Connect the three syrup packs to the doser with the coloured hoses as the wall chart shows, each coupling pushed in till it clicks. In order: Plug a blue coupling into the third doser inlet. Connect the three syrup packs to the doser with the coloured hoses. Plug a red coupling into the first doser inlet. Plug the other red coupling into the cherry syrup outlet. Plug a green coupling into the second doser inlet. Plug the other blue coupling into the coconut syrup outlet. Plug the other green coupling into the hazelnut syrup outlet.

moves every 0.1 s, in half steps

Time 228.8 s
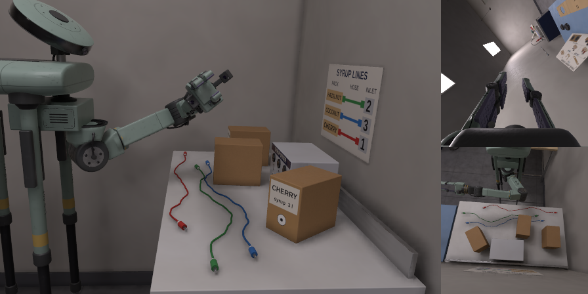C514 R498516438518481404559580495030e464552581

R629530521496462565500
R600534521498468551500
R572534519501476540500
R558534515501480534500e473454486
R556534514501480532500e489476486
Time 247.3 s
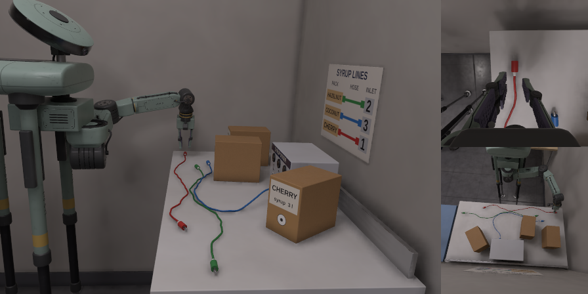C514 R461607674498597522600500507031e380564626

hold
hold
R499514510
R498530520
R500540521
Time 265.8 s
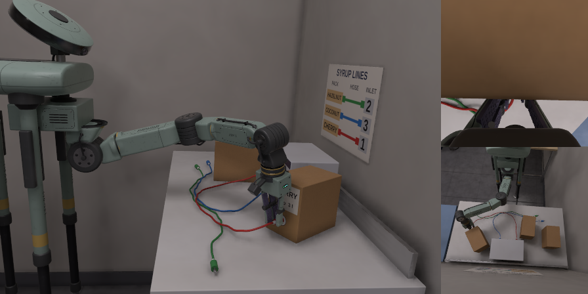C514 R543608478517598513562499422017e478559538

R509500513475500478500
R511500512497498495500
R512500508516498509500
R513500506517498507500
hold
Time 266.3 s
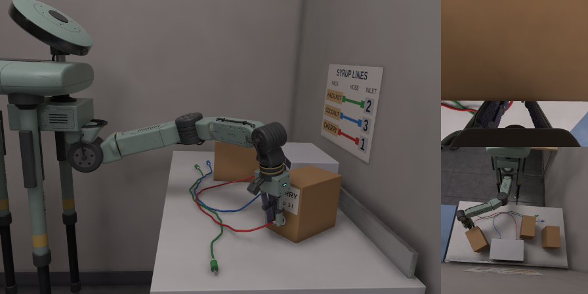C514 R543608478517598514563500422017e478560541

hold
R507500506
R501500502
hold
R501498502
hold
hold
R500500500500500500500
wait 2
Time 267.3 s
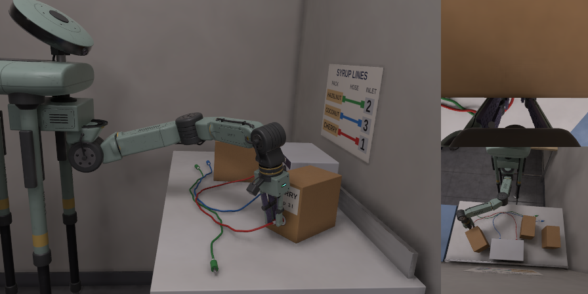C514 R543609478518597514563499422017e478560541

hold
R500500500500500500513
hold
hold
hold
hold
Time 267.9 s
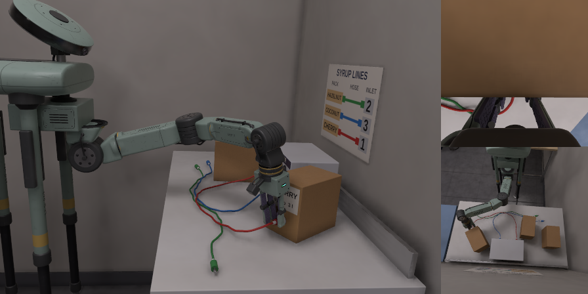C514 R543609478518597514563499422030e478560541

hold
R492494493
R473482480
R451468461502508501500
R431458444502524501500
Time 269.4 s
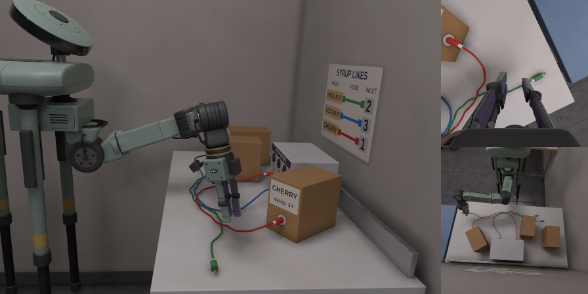C514 R508595454520597490454500411030e476555546

R478506489499560502500
R478510489500562500500
R478512489500562500500e507522506
R481516488500562500500e507524506
R482520489500560500500e508530502
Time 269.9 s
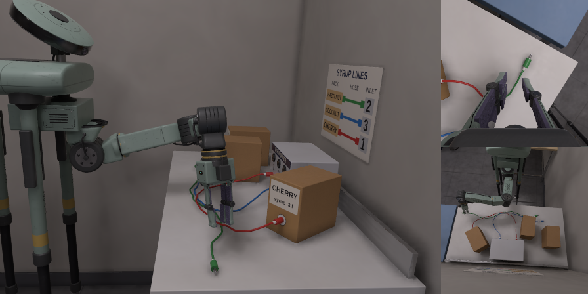C514 R503597452512597481415500447030e478562549

R485524487500556500500e507530496
R487528486500550500500e507528492
R490532485500540500500e507528492
R494530486500526500500e505522489
R498522491500512500500
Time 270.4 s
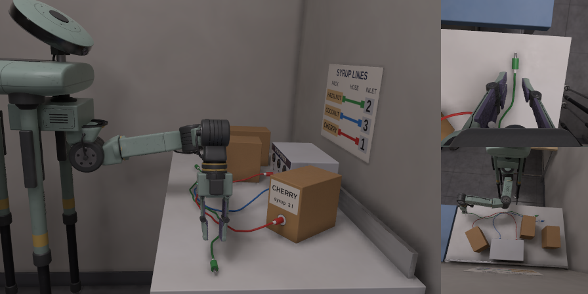C514 R500606447503597477401500487030e480569547

R501512496
R501504498
hold
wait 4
R499500502
hold
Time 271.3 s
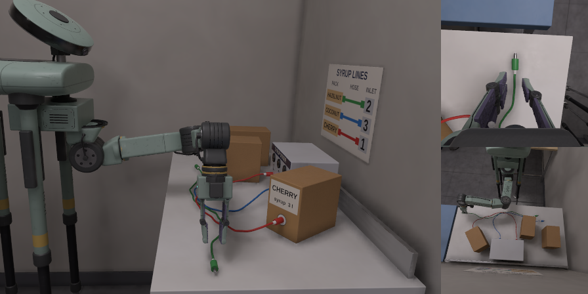C514 R500607447503597477401500487030e480570547

hold
hold
R501514488500502500500
R501528473
R502540471
R502544478500502500500
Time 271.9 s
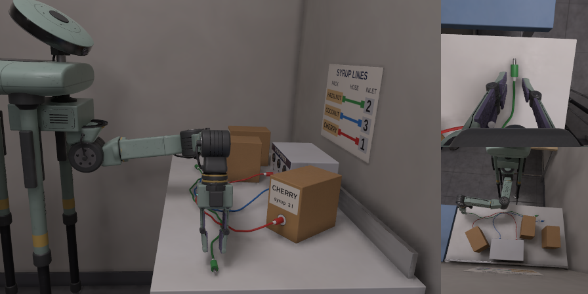C514 R500612443503597478401500488030e480573543

R501536490
R499528496e501506498
R501516498
R500506500
hold
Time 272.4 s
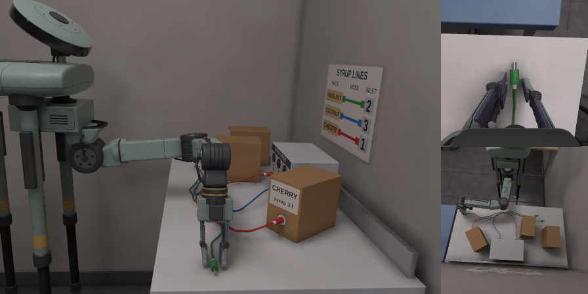C514 R500619442503597477401500489030e481576542

R500502500
hold
hold
R500500500500500500470
hold
hold
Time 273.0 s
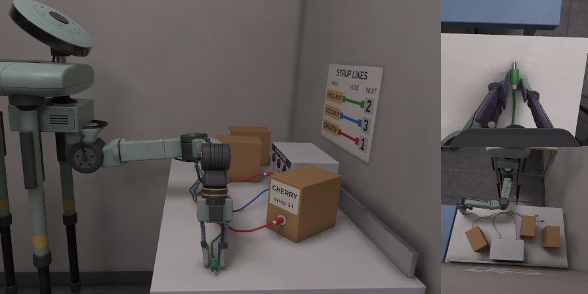C514 R500619442503597477401500489024e481576542

hold
hold
hold
hold
hold
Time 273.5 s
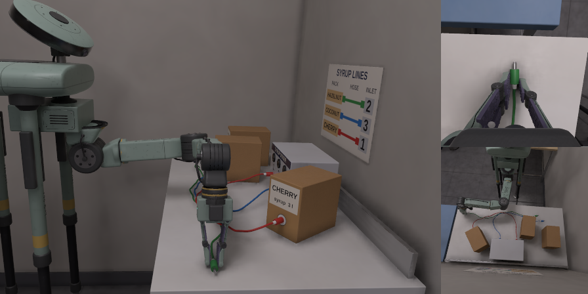C514 R500619442503597477401500489017e481576542

R502496501
R502472507500496500500
R502442513500492500500
R506412529500484500500
R512396545500478500500e489444530
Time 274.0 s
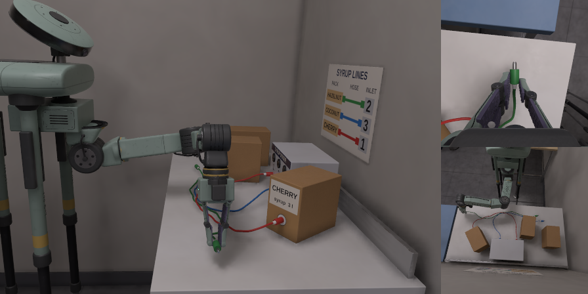C514 R502604446505597477402500480017e480571544

R516390561496474499500e485438546
R516398567492472498500e481448557
R518408574488470497500
R522412581485470496500
R522420588481468493500
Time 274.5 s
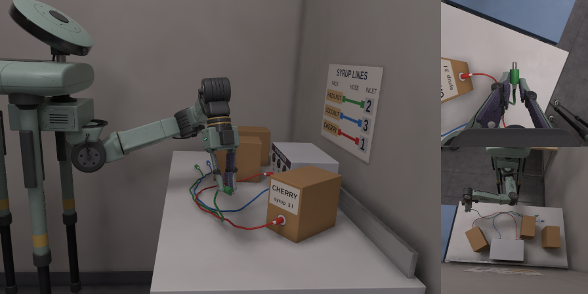C514 R506579464514595471410500456017e474558562

R524434590482468491500e466488590
R527444600484468489500e459490592
R528452606486466490500e455496589
R530466611490464491500e453500582
R532480613493464494500e454502572
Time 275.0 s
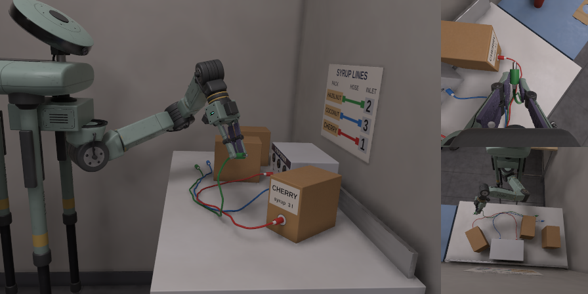C514 R513565492534587465429500430017e463557586

R533496616498464499500e454504564
R532510618503462503500e458500552
R532524613508464509500e465504542
R532536611509464513500e472504533
R532550605508466517500e478508527
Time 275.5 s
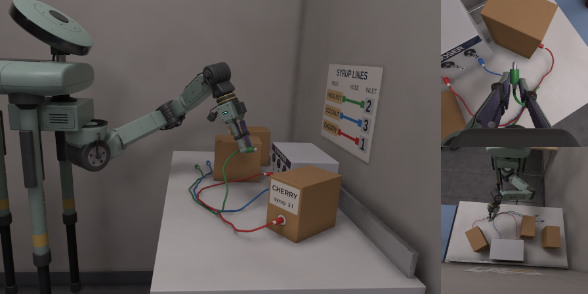C514 R522570527539590482459499409017e452558600

R531560603509466519500e484510520
R530568596509466519500e489516516
R533574589507468519500e494522513
R534580583504470516500e497526512
R536584577502470513500e499530510
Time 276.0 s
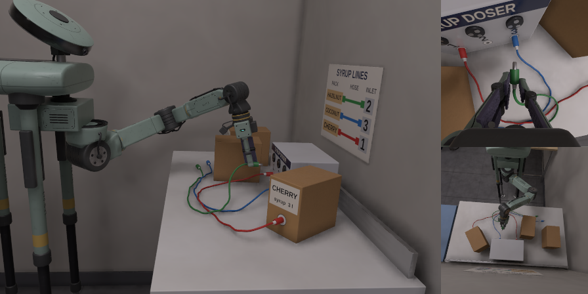C514 R530588550526596496486499401017e449564605

R539586567502472509500e502538509
R543584558501474502500e505536506
R544564542502480501500
R538542526501488498500
R528522510501494498500
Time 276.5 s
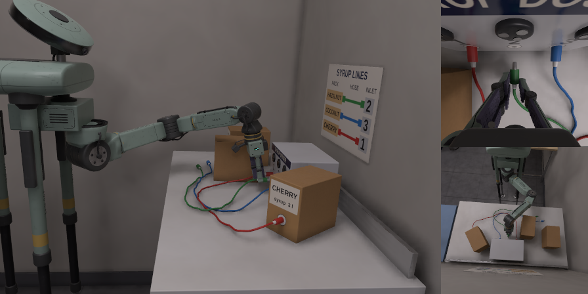C514 R542608564522598501508500400017e451572605

R518508501
hold
hold
hold
hold
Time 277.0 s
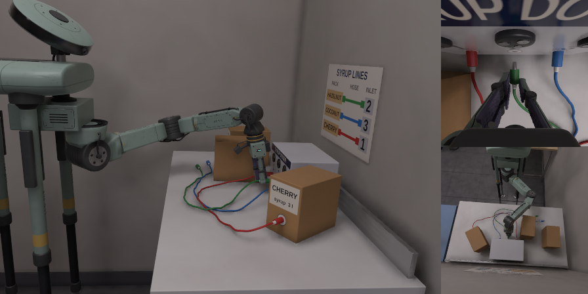C514 R544609564522597502508500400017e453573604

hold
hold
R512498501
R522498502
R520500502
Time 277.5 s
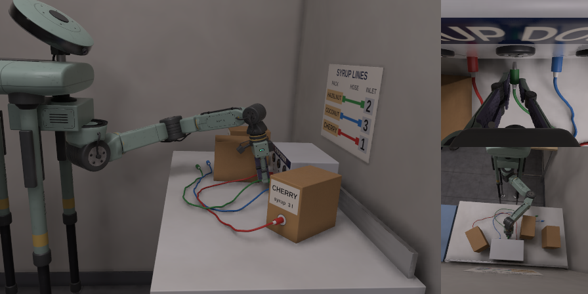C514 R547608565522598502508500400017e454573602

R515500500
R512498501
R513500500
R516500501
R518500501
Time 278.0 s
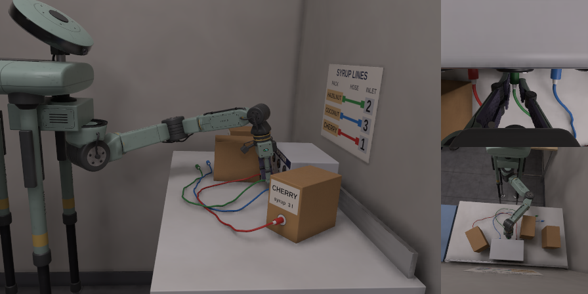C514 R550608565522598502508500400017e457573599

R524500503
R527500501
R527500501e507492490
hold
R506498502
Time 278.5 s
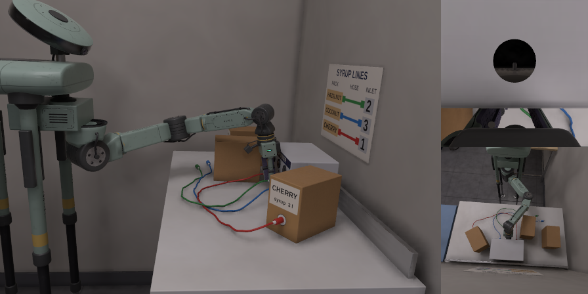C514 R552609565520598502508500400017e459571596

R496498501
R494498500
hold
hold
hold
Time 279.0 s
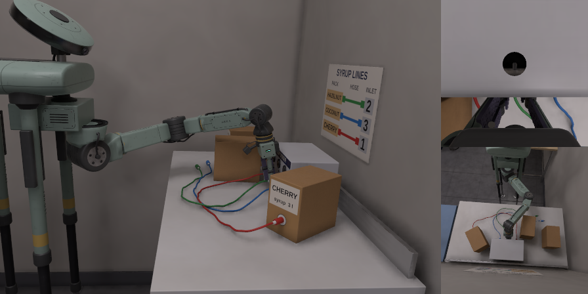C514 R552609565523597502508500400017e458572598

hold
hold
R500498500500500500500
hold
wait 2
R498498499500500500513
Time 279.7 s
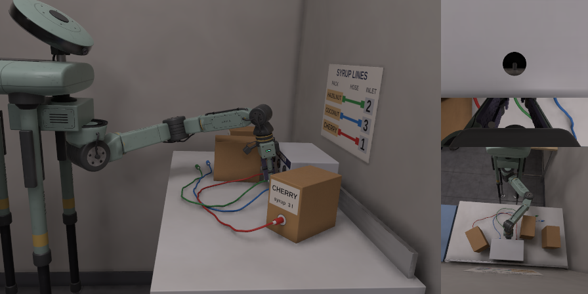C514 R552609565523597502508500400017e458572598

hold
hold
hold
R498502501
R475494499
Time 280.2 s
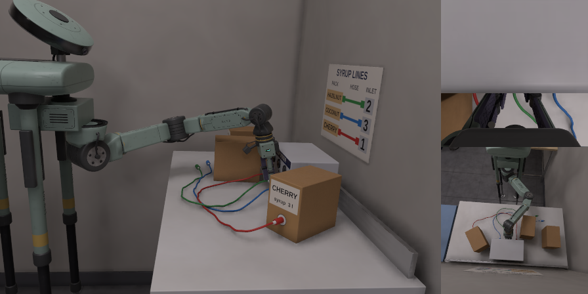C514 R552608565523597502508500400030e458572599

R444484498
R412474502500494500500e446490551
R390466507498488501500e431486559
R385462517496478501500e425488557
R385462525496468501500e418472551
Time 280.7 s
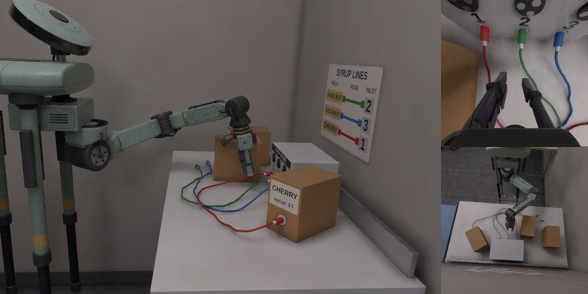C514 R528601566524597503518499402030e442570612

R389468530496460501500e407456546
R388474534495456503500e407462540
R393478540493452502500e409476534
R400480544494452500500e408484530
R407476556496448499500e394464521
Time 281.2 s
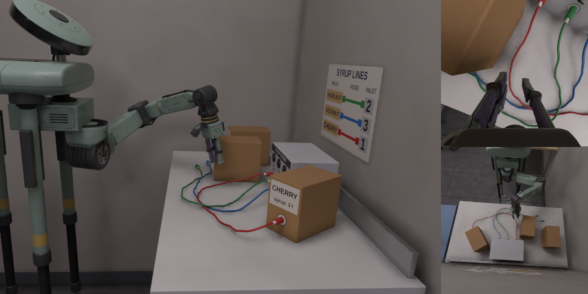C514 R501594575523597508552494415030e416562623

R422472569496446499500e393454511
R442468579494448498500e412466503
R457462590494448498500e429478500
R475460595497448497500e451482496
R486460598499448498500e464480494
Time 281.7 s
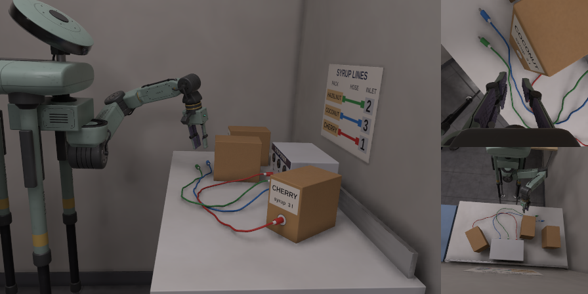C514 R483585598520597515588489454030e393554624

R495474603499448496500e477482493
R500492606499450496500e482492497
R508526600499454496500e493506502
R518558595501456496500e502520507
R527580579501462496500e511532512
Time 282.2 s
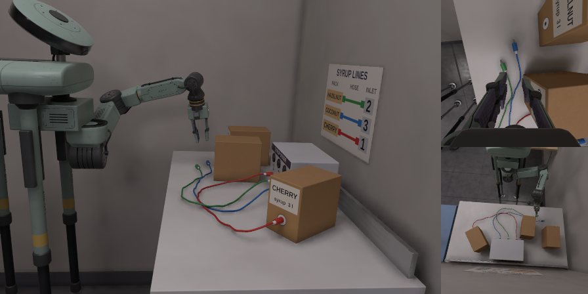C514 R484585623515597521599485495030e389554624

R530588563503470497500e519536512
R526580545503478497500e514534510
R520566533503484497500
R511542520
R506522508501498498500
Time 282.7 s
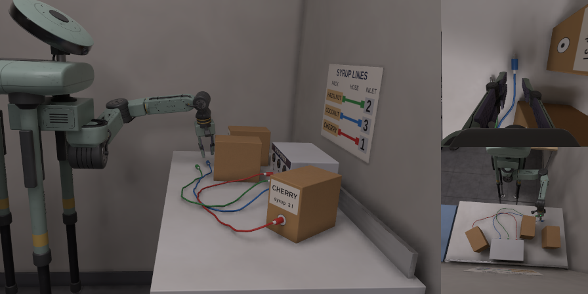C514 R490606638512596525597483518030e393562627

R501510502
hold
hold
hold
hold
R501512511500500500494
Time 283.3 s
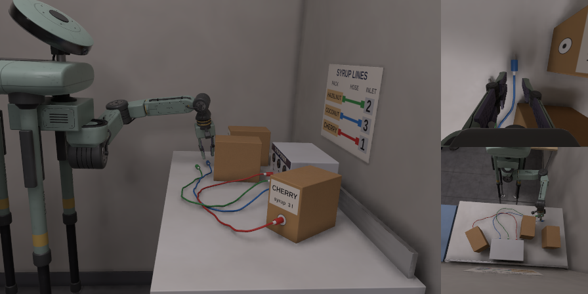C514 R490607638513596525597482518030e393563627

R500526523
R501536525500498500500
R503536518
R504532509e499510502
R503524505
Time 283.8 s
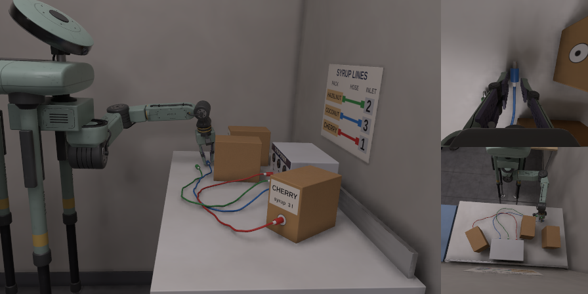C514 R491616643512596525597483519024e393568628

R502514501
R500506500
R492504498498500506500
R484504497498500514500
R482504497497500516500
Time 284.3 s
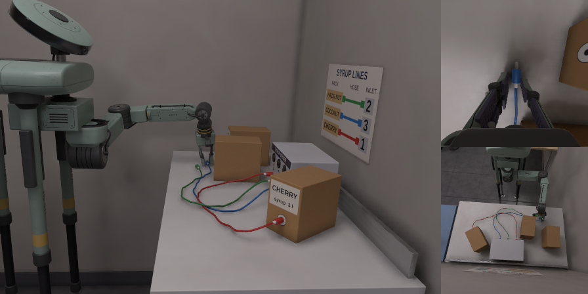C514 R489618643507597524598489519024e394568628

R480506498497500516500
R480504496497500516500
R483502495498500514500
R490502497497500510500
hold
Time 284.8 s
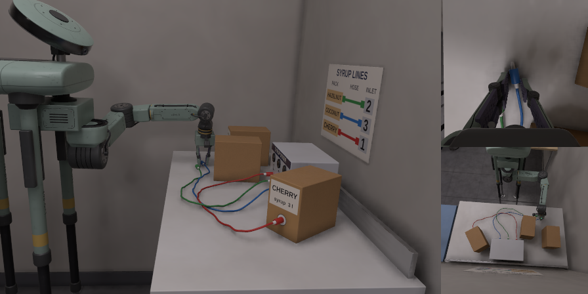C514 R485619642496597522598500519024e397566627

hold
hold
hold
hold
hold
